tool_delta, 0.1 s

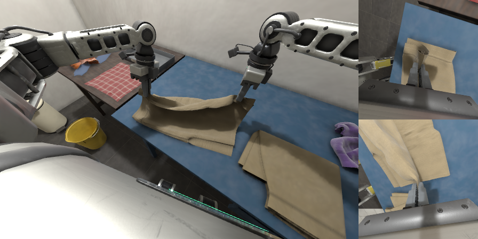R 227 317 326, -6 99 -9, 47 11 88, 4. L -138 351 385, -13 96 -24, 45 27 85, 5. Base. Head 20 55. Camera 1248, 0 82 57, 100 0 0

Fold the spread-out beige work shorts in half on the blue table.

R501518517502500498496 L500512508504500499495 B500500500
